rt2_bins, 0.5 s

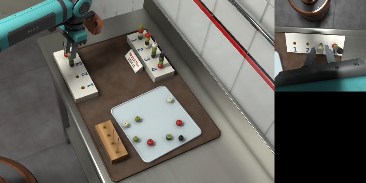R 607 35 117, -21 0 -98, 0 100 0, 30. Camera 109 -810 1132, 44 42 -79, 74 -67 5

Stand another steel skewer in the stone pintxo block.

0 140 128 139 128 128 128 186
